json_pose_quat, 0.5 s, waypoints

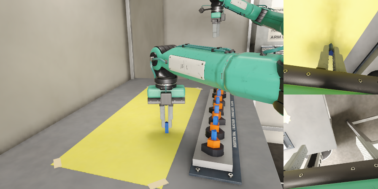R 480 -345 267, 0 0 -100, 0 -100 0, 110. L 523 416 33, 0 0 -100, -94 -33 0, 10. Base. Camera 309 1012 326, 43 -86 -29, -90 -43 -5
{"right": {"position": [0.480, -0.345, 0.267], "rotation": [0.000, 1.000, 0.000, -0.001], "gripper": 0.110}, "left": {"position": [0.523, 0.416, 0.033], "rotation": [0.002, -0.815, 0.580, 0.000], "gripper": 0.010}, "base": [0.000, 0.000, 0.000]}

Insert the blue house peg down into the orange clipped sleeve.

{"right": {"position": [0.480, -0.344, 0.267]}, "left": {"position": [0.504, 0.346, 0.073], "rotation": [0.002, -0.869, 0.495, -0.001], "gripper": 0.000}}
